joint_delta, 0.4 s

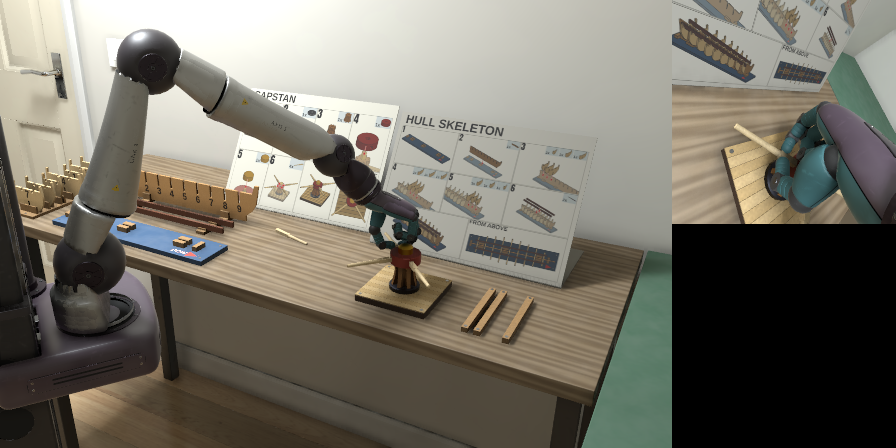R joints 9 23 3 99 -26 20 25, 611 -81 870, 3 -10 -99, 98 -21 6, 0, tips 18 36 106, 19 56 108, 6 44 67, -10 42 60, -22 40 54. Torso joints 517. Base. Camera 4 -1102 1439, 39 83 -40, 91 -42 -1

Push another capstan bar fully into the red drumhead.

R498501498500499498502509t500494500i499508500m500500501r500500501l500501500 B500500500
